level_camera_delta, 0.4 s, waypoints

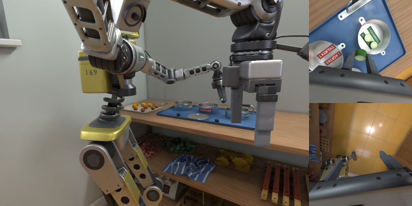R 171 120 327, 0 100 0, -10 0 -100, 110. L 417 219 1101, 23 97 -7, 11 -10 -99, 33. Base. Camera 332, -1 20 98, 100 4 0

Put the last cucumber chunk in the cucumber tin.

R499500500500500500500 L587505461511515491498 B500500500
